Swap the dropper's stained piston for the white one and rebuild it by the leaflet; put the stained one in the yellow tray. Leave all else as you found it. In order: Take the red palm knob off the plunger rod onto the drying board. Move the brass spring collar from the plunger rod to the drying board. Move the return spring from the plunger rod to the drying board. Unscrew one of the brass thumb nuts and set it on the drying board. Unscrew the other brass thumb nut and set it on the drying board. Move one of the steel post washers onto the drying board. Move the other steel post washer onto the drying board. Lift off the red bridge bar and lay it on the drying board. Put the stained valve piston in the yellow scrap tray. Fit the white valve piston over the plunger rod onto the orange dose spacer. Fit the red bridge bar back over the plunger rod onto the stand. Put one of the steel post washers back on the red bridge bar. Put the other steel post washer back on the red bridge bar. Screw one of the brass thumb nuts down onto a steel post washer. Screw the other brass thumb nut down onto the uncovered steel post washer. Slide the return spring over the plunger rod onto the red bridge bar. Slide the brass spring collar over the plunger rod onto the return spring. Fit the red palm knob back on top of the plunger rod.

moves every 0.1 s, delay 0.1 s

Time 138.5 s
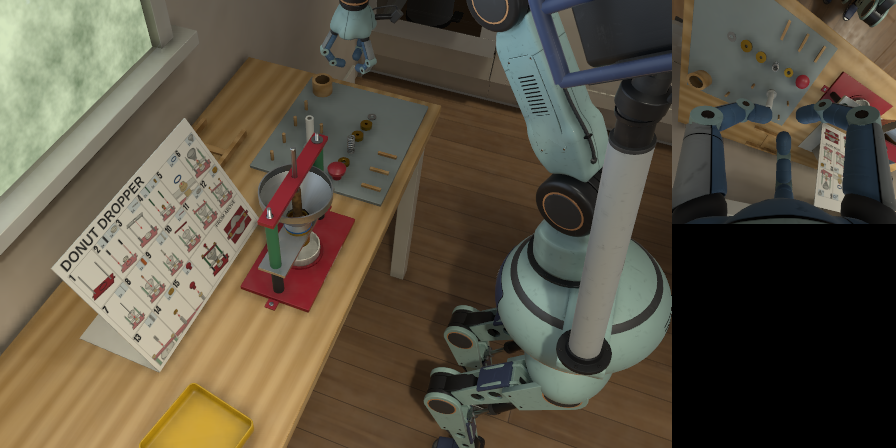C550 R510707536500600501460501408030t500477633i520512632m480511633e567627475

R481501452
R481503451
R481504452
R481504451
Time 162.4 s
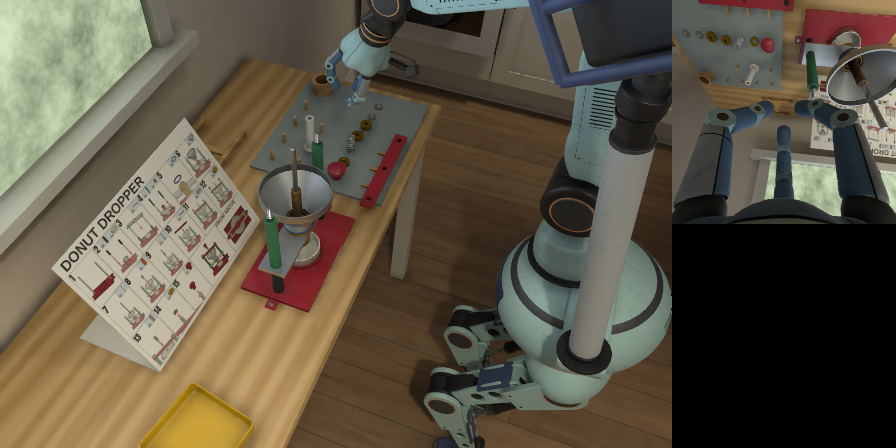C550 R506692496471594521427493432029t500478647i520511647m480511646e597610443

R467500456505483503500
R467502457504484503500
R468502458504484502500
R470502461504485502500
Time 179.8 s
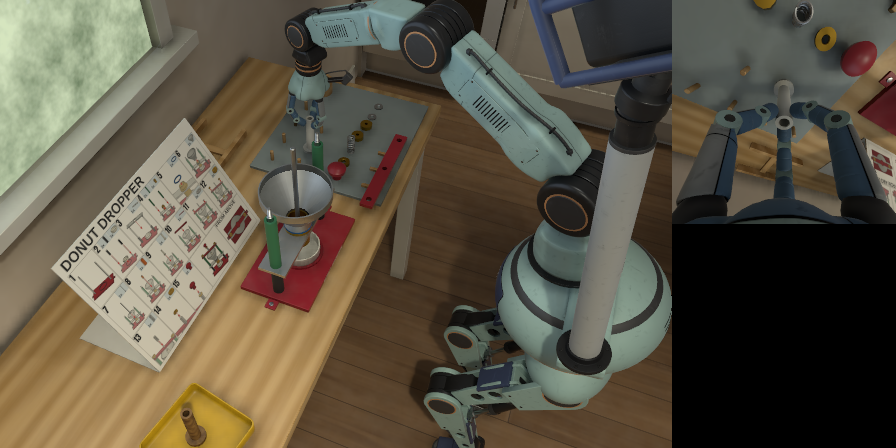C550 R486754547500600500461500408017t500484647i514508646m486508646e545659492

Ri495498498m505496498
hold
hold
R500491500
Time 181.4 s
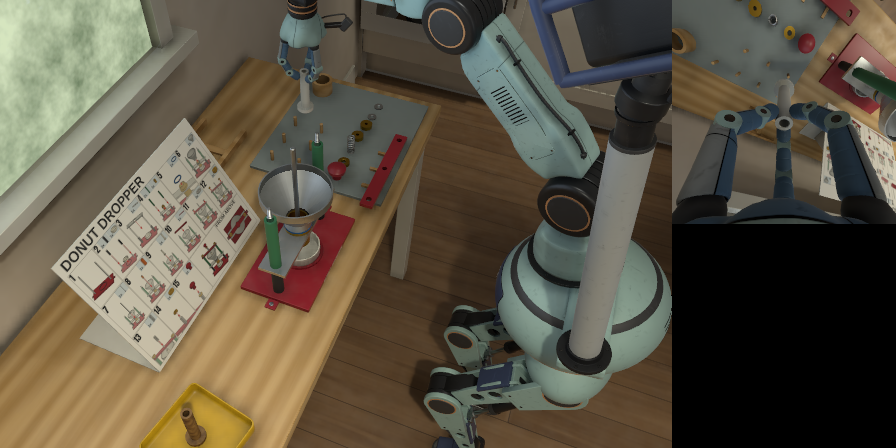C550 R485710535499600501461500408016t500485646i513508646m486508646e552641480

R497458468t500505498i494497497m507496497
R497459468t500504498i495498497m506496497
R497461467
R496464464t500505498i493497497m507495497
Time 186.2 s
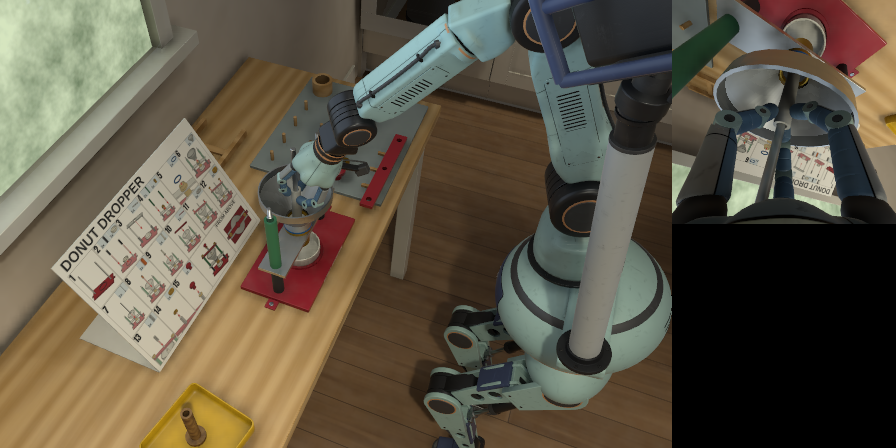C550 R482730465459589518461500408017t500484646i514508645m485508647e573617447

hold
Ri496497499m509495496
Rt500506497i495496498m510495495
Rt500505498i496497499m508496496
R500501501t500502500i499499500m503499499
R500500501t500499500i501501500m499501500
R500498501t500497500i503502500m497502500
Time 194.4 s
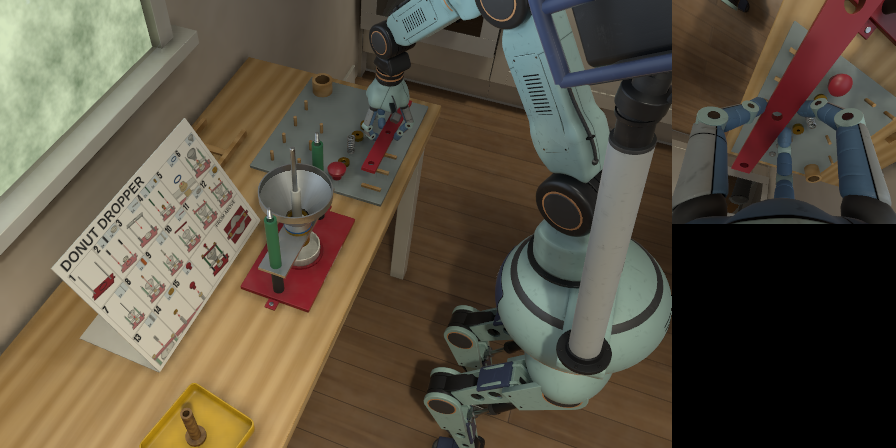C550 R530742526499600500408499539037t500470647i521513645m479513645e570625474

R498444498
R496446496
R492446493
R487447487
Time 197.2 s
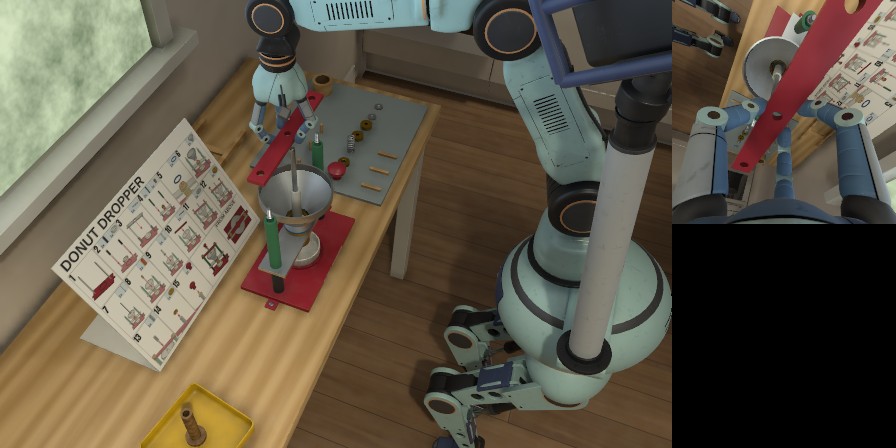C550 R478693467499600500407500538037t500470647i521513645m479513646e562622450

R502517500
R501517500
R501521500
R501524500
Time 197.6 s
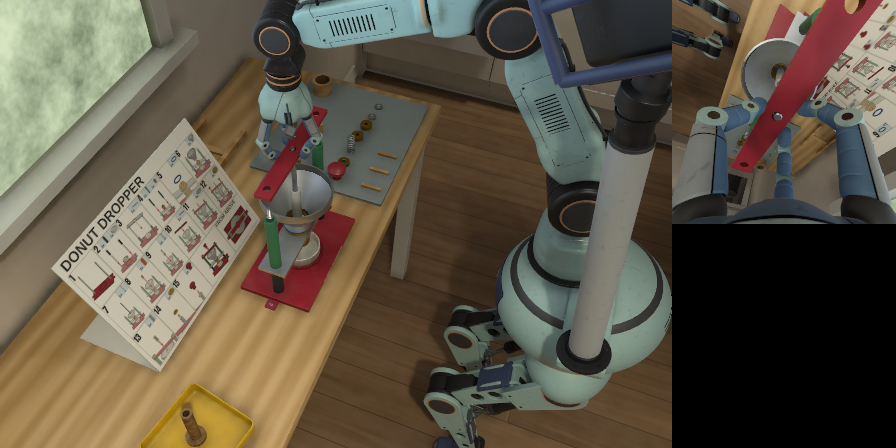C550 R479701466500600500407500538037t500470647i521513645m479513646e563622450

R501526501
R500525501
R500521500
R500516499
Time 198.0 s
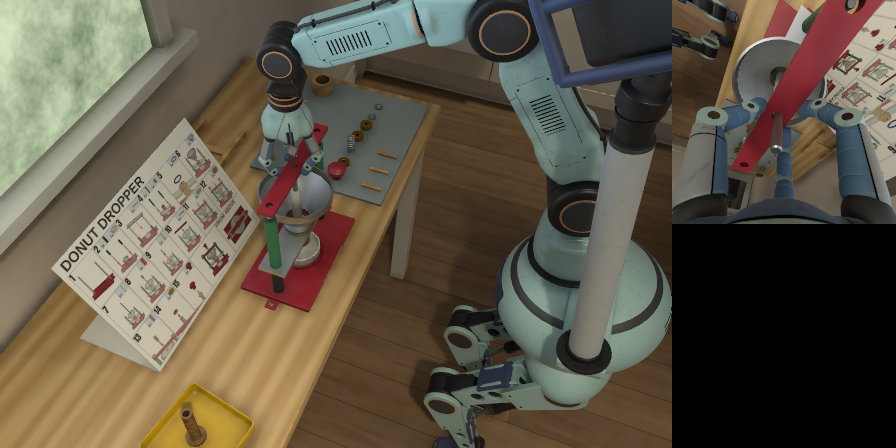C550 R479713467500600500407500538037t500470647i521513645m479513646e561623451

R500510500
R500505500
hold
hold
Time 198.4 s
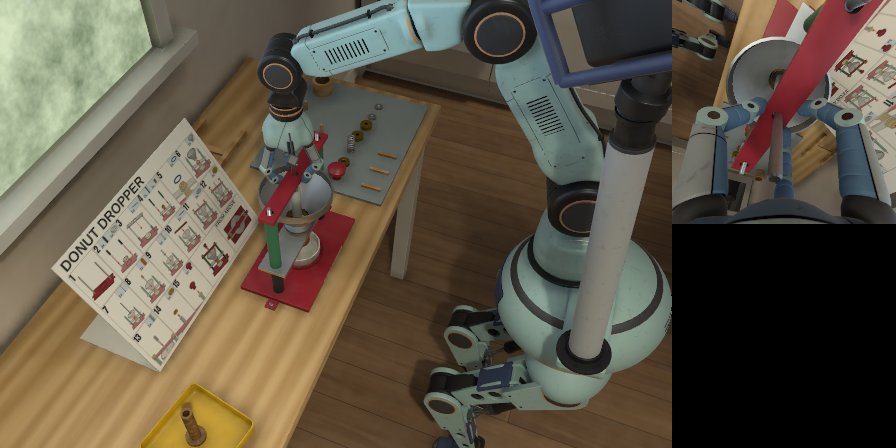C550 R479717466500600500407500538037t500470647i521513645m479513646e559624451

hold
R501503500
R501506500
R500505500
hold
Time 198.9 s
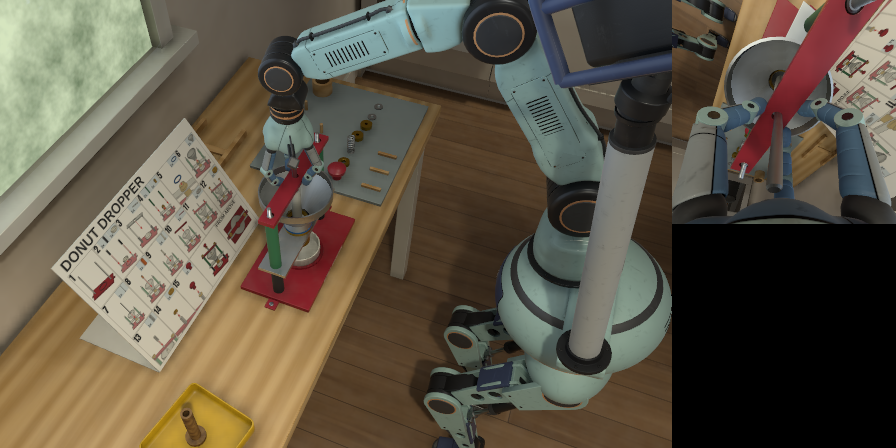C550 R479719466500600500407500538037t500470647i521513645m479513646e559625451

hold
Ri501494499m501496499
Rt500503500i506500502m494500502
Rt500483505i519507505m477509506
Rt500464504i535518506m468516506
R500501500t500455500i543525500m460524500
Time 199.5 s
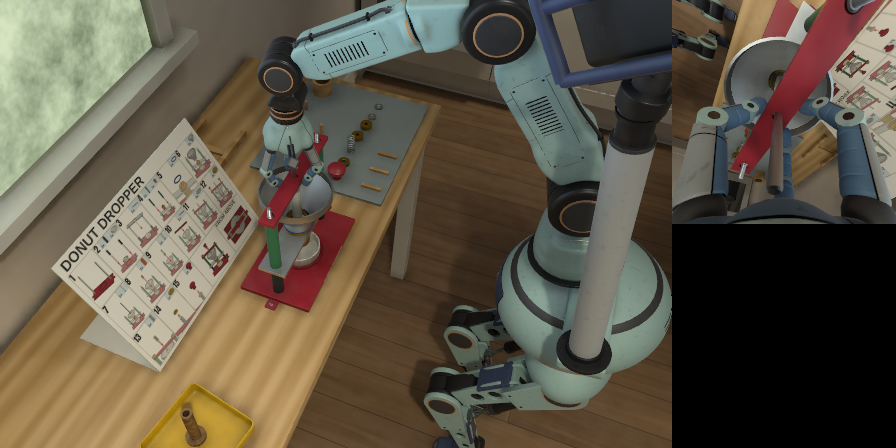C550 R479719466500600500407500538047t500467648i527515647m473515648e559625451

Rt500466496i533521496m471519496
Rt500482496m479514495
Rt500491497i508505497
Rm495503498
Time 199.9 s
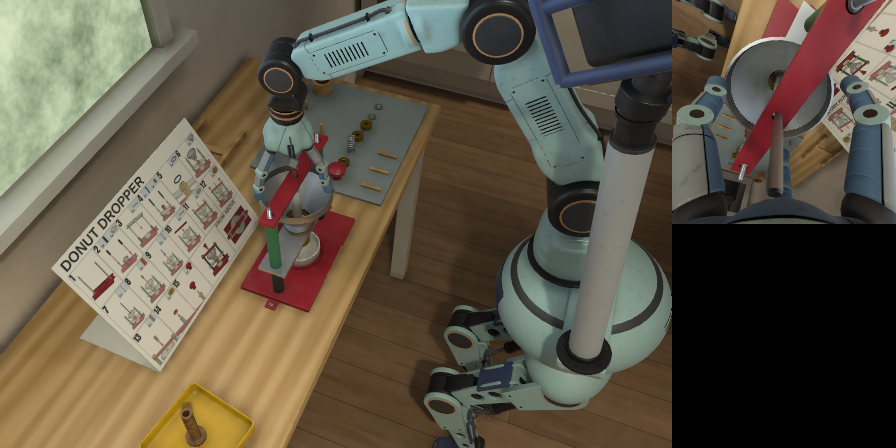C550 R479719466500600500407500538139t500422648i568539648m434538649e559625451

Rt500496499
R500499500
R500492500t500501500
R500483500
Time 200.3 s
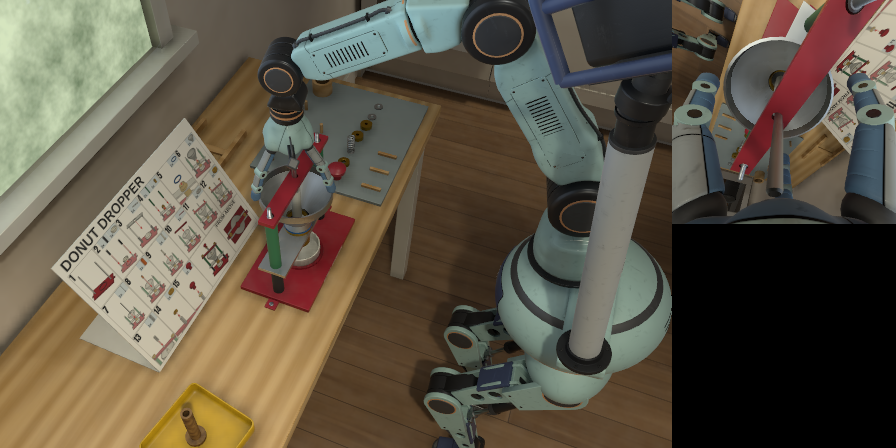C550 R479719466500600500407500538142t500416647i571541647m429541647e559625451

R500470500
R500458500
R501454501500499500500
R502457504500497500500t500503500i497498500m503498500
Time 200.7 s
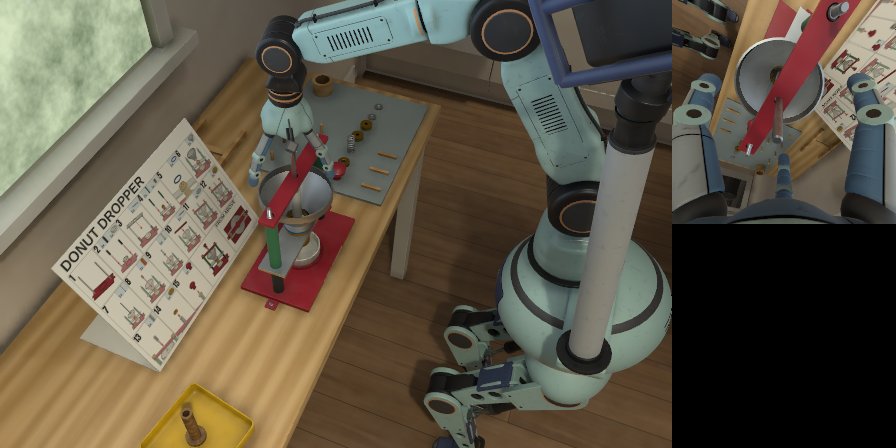C550 R479707466499600500407500538142t500418647i571541647m429541647e562623450

R505470513500494500500t500512500i489494500m510494500
R509485524500492500500m510494500
R515493537500491500500t500510499i491495499m509495499
R519498546500490500500t500506499i491495499m509495499
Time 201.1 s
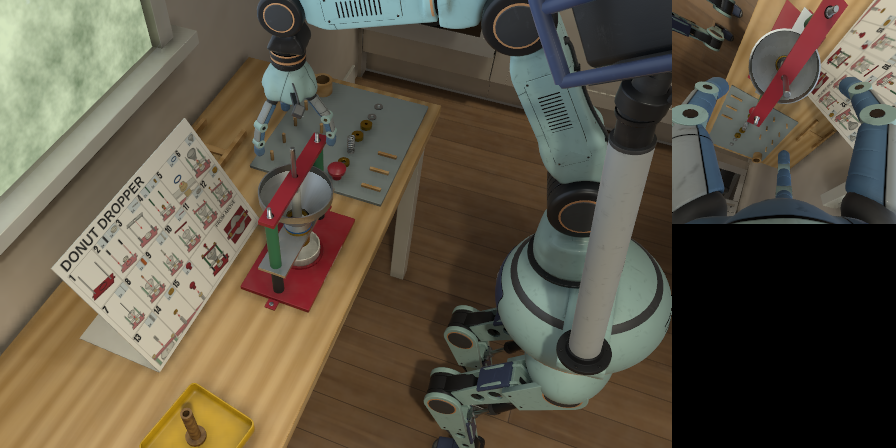C550 R481694470499600500405499532133t500426647i564537647m436537647e566621451

R521500550500489500500t500506500i490495500m510495500
R521500550501488500500t500506500i489494500m511494500
R520500550501489500500t500506500i489494500m511494500
R520500549501489500500t500507500i490494500m510494500
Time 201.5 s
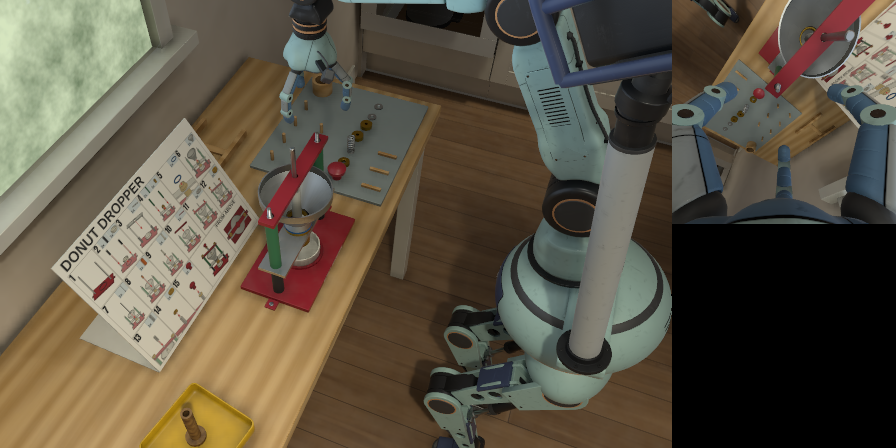C550 R491692493499600499401499514106t500436647i551530647m449530647e569620456

R520501550501489500500t500508500i490494499m511494499
R521500550501489499500t500509500i490494495m510494495
R520500549501489499500t500509500i490494492m510494492
R520500549501489500500t500509500i488493487m512493487
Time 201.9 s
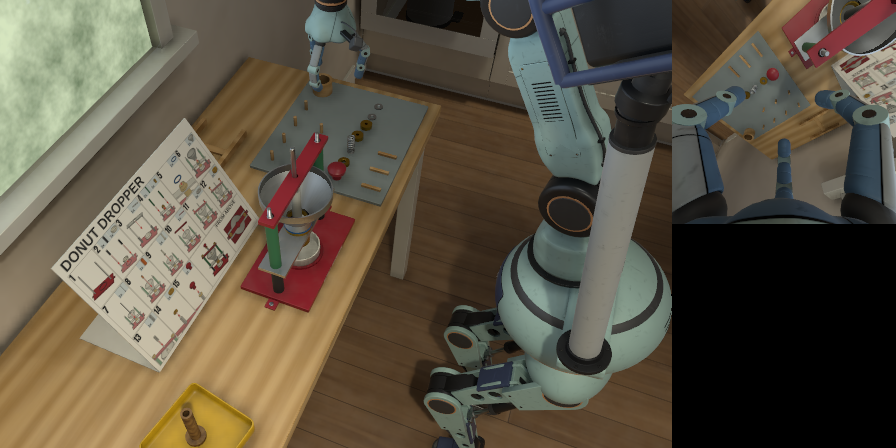C550 R500692515499600499400499497080t500445646i539523645m461522645e569622463

R521501549501489500500t500511496i489494490m511494490
R521501550501489500500t500512493i490494494m510494494
R520503549501488500500t500512490i497498498m503498498
R520506549501488500500t500512490i495497500m504497500
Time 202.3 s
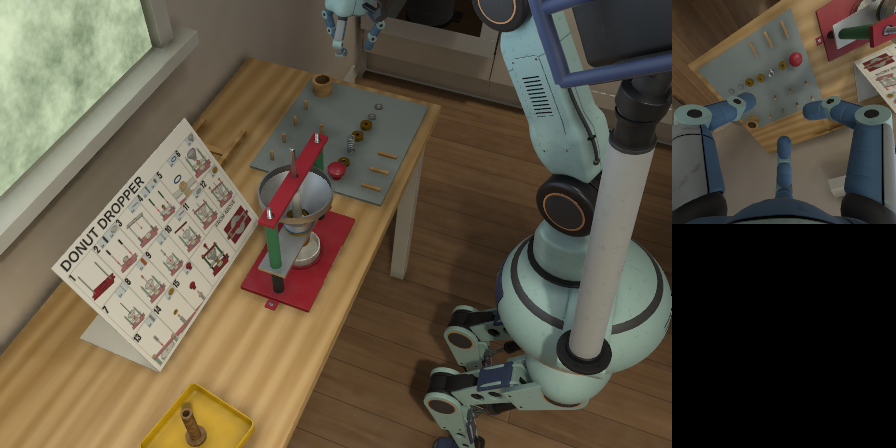C550 R509692536499600499402499480051t500459643i526515633m475515633e568626473

R520510549501488500500t500510493i497498500
R520514549501486500500t500508496
R519518546501486500500t500506499
R518523543501486500500t500495503i497499499m503499499
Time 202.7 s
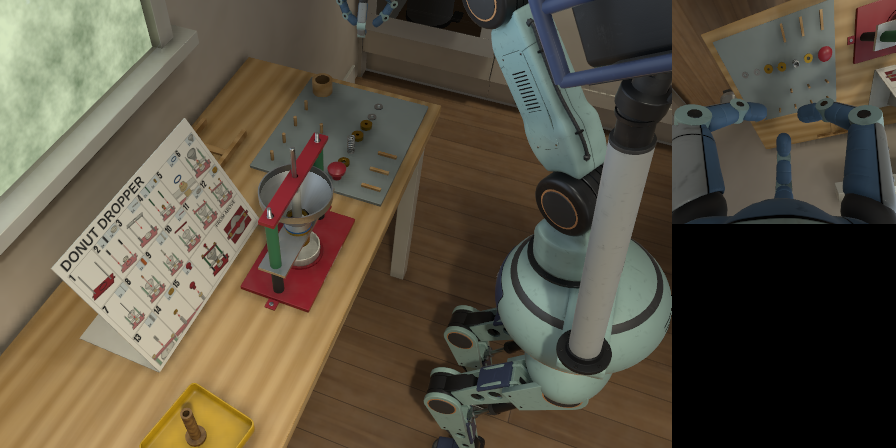C550 R518697558499600499408499461036t500472633i521512633m478512633e567634487

R517529540501485500500t500493502i499500500m501500500
R515535537501484500500t500503499
R513540533501484500500i501500500
R512543528501485500500t500507498
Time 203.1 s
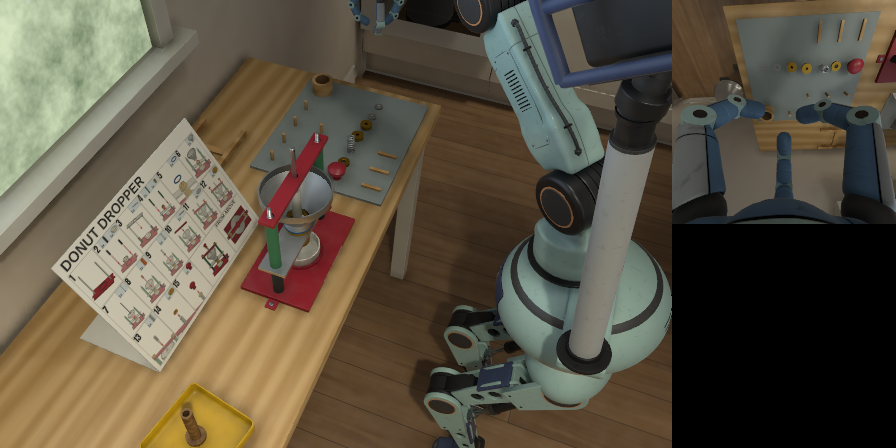C550 R526709576500600499419499441036t500469635i520512633m480512633e567645500

R509547522501486500500
R507550518501486500500
R505552513501486500500
R504553509501487500500
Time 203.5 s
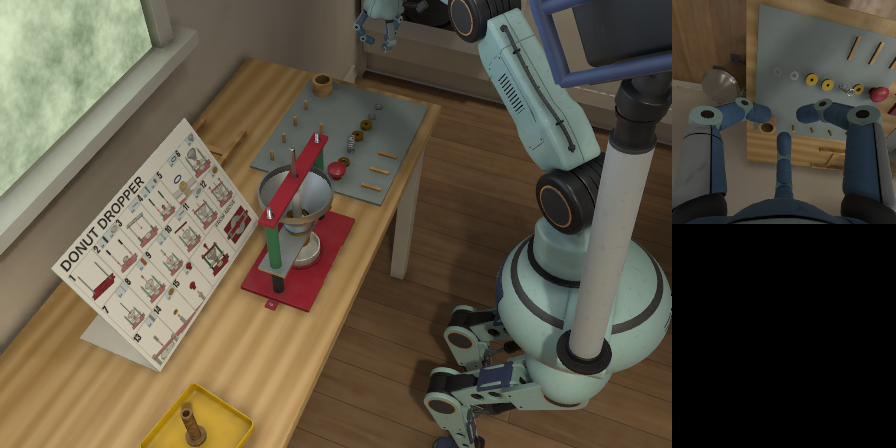C550 R530729586500600499434499424032t500476633i521512632m480512633e567656509

R502553505501488500500
R501553502501489500500
R500552501501489500500
R500549500500490500500
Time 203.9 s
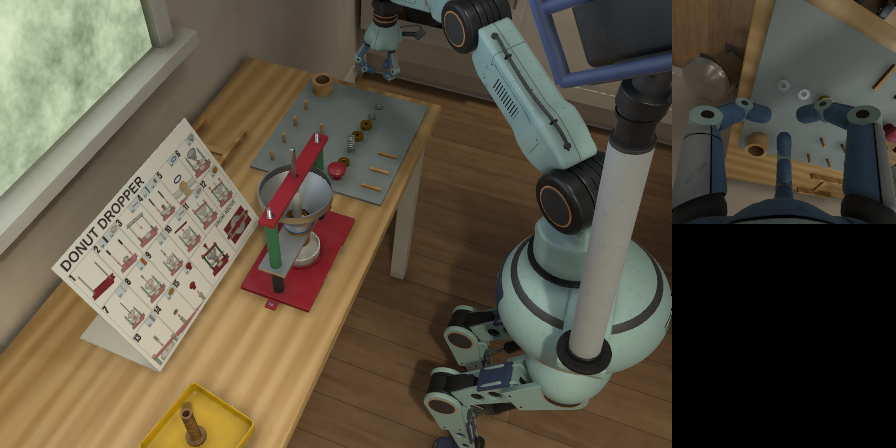C550 R532753589500600499450500413032t500476633i521512632m480512633e566666513

R500539500500493500500
R500527500501496500500
R500514500
hold
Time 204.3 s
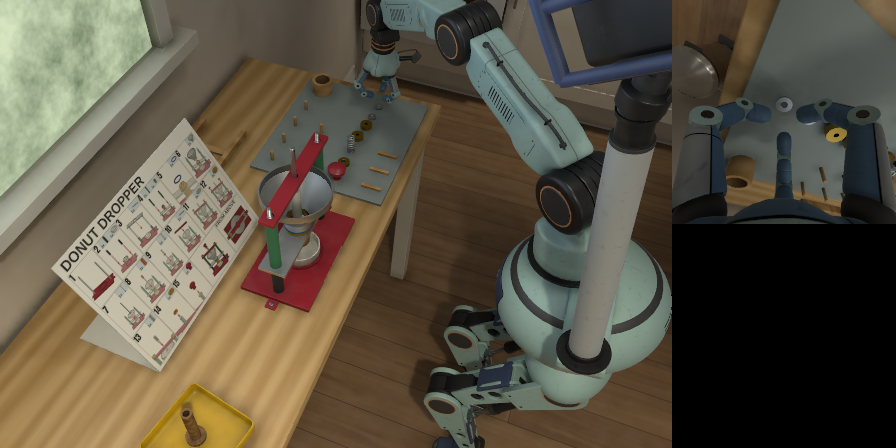C550 R532770589501600500460500408032t500476633i521512632m480512633e564674516

R500500500
hold
R500501500
R500507499
R500515499
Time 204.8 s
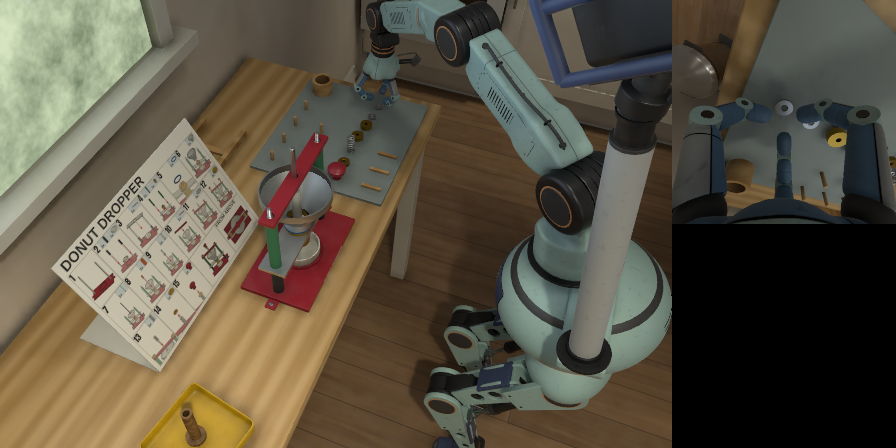C550 R532771589500600500460500408032t500476633i521512632m480512633e564674516

R500518499
R500516500
R500510500
hold
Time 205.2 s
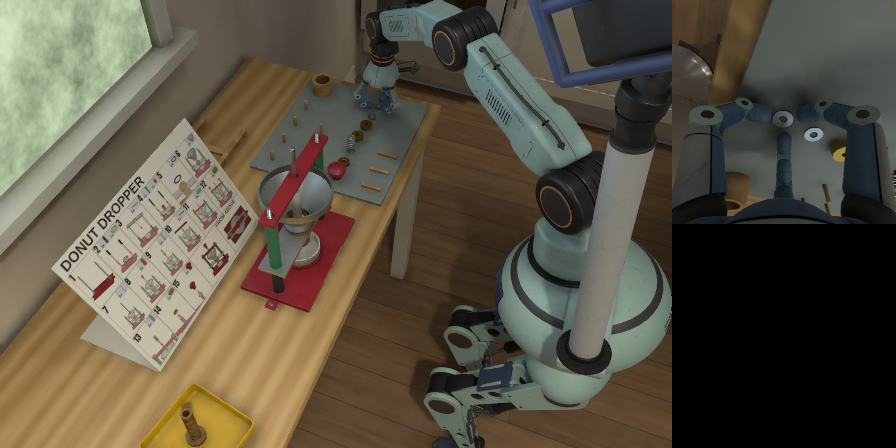C550 R532778588501600500460500408032t500476633i521512632m480512633e564678517

Rm499500500
hold
Rt500502500i497499500m502498500
Rt500504500i496498500m504498500
hold
Rt500504500i496498500m504498500
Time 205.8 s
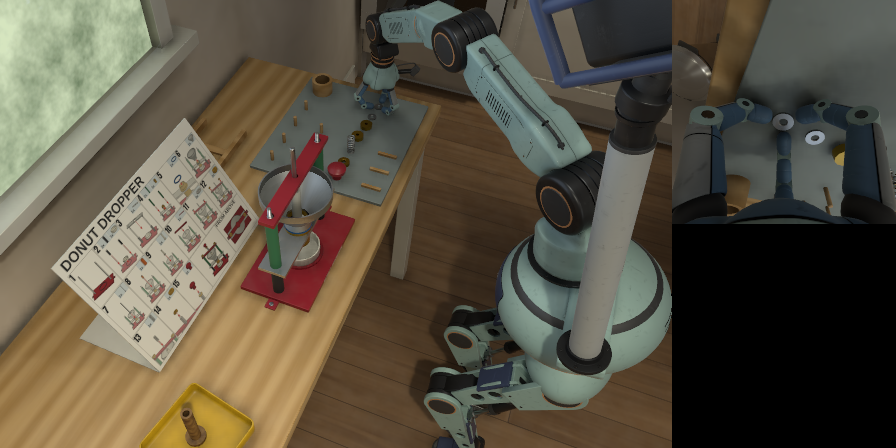C550 R532779588500600500460500408028t500478632i519511632m481511632e564679517

Rt500503500i496498500m504498500
Rt500503501m504498501
Rt500503501i496498501m504498501
R500502499t500499500i500499500m500499500
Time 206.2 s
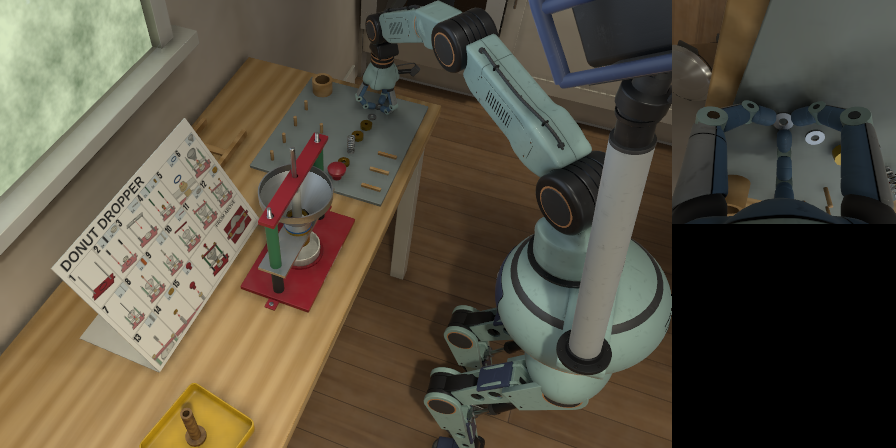C550 R532779588500600500460500408019t500482632i515509632m486509632e564679517

R500502499t500502498i496498498m504497497
hold
R500501500
hold
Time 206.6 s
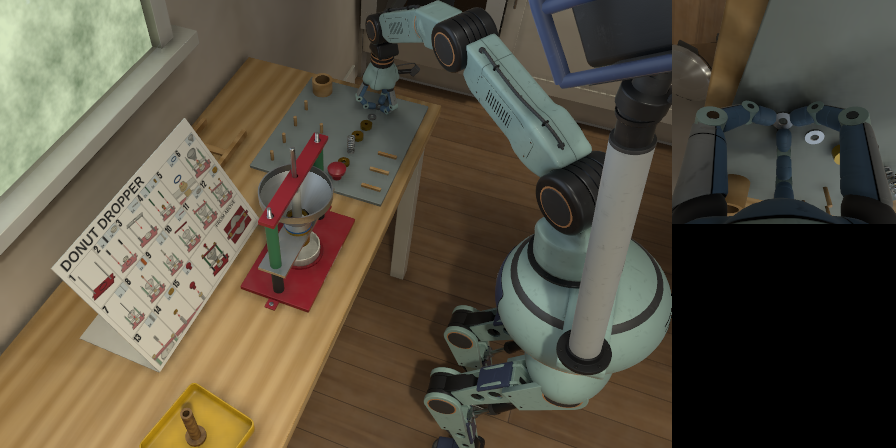C550 R531779588500600500460500408018t500482632i514508632m486508632e564678517

Rt500503498i496498497m504498497
Rm505497497
Rt500504498i495497497
Rt500505497m506496496
